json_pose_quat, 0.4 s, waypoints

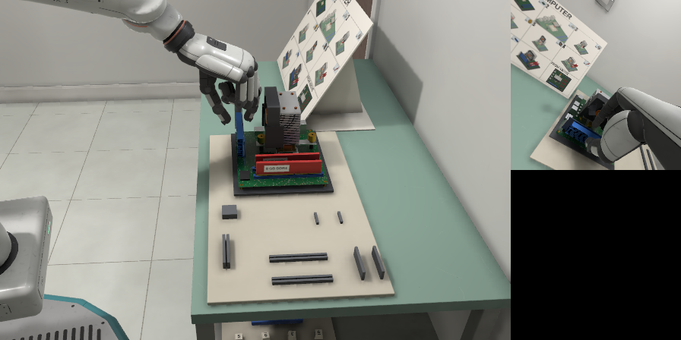R 612 108 114, 12 -3 -99, 97 -23 12, 12, tips 21 44 176, 21 91 178, 10 62 97, -14 60 86, -31 57 78. Base. Camera 427 -814 644, 19 79 -58, 97 -24 0
{"arm": {"position": [0.612, 0.108, 0.114], "rotation": [0.049, 0.782, 0.620, 0.035], "gripper": 0.012, "thumb": [0.021, 0.044, 0.176], "index": [0.021, 0.091, 0.178], "middle": [0.010, 0.062, 0.097], "ring": [-0.014, 0.060, 0.086], "little": [-0.031, 0.057, 0.078]}, "base": [0.000, 0.000, 0.000]}

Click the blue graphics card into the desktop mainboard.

{"arm": {"position": [0.595, 0.043, 0.169], "rotation": [0.047, 0.782, 0.621, 0.034], "gripper": 0.029, "thumb": [0.022, 0.031, 0.176], "index": [0.021, 0.102, 0.178], "middle": [0.009, 0.060, 0.103], "ring": [-0.014, 0.058, 0.093], "little": [-0.029, 0.055, 0.082]}}
